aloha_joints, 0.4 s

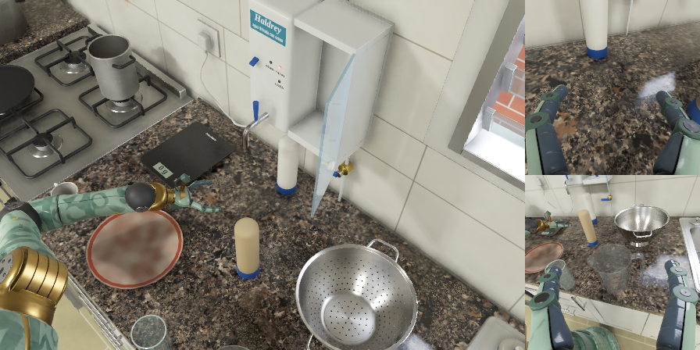R joints 29 55 4 143 97 -63 94, 303 -99 292, 43 85 -31, 88 -47 -7, 83, tips 0 -50 96, 0 49 97. L joints -49 45 48 112 -132 20 -75, 300 499 92, 90 28 -34, 30 -95 0, 74, tips 0 43 96, 0 -42 97. Torso joints 437. Camera 411 -214 1010, 1 65 -76, 100 -1 0
[-0.849, 0.789, 0.839, 1.962, -2.308, 0.347, -1.314, 0.89, 0.000, 0.043, 0.096, 0.000, -0.042, 0.097, 0.513, 0.956, 0.065, 2.500, 1.687, -1.100, 1.649, 1.00, 0.000, -0.050, 0.096, 0.000, 0.049, 0.097, 0.437]

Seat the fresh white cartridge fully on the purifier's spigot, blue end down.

[-0.517, 0.997, 0.613, 1.618, -2.335, 0.357, -1.258, 0.89, 0.000, 0.043, 0.096, 0.000, -0.042, 0.097, 0.513, 0.956, 0.066, 2.501, 1.687, -1.099, 1.649, 1.00, 0.000, -0.049, 0.096, 0.000, 0.049, 0.097, 0.437]
